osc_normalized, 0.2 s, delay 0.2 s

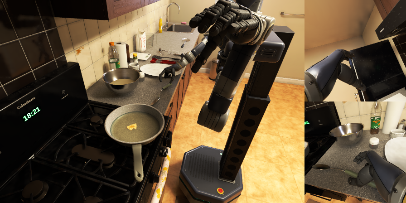R 442 -75 981, 7 71 -70, 100 -10 0, 58, tips 15 13 124, 23 86 125, 6 86 125, -10 40 66, -22 39 60. L 202 703 1485, 50 73 -47, -1 -54 -84, 96, tips 15 12 123, 21 -106 124, 4 -106 125, -13 -107 122, -28 -104 102. Camera 179 1027 1591, 26 -78 -57, -95 -31 -1

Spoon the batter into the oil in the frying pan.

[-0.003, 0.009, -0.065, 0.000, 0.000, 0.000, 0.24, 0.000, -0.006, 0.000, 0.000, 0.000, 0.000, 0.000, 0.000, 0.000, 0.000, 0.000, 0.000, 0.000, 0.000, 0.000, 0.000, 0.000, 0.000, 0.000, 0.000, 0.000, -1.00, 0.000, 0.000, 0.000, 0.000, 0.000, 0.000, 0.000, 0.000, 0.000, 0.000, 0.000, 0.000, 0.000, 0.000, 0.000]
